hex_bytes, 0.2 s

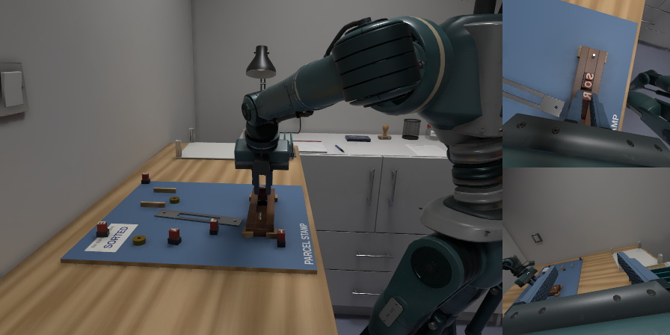R 294 45 1153, -100 7 -1, -1 4 100, 110. L 28 286 793, 3 92 39, 100 0 -7, 15. Base. Camera 363, 0 29 96, 100 -1 0

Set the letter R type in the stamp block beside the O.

8008008008008008000007F47FE81A800800800E6D800800800
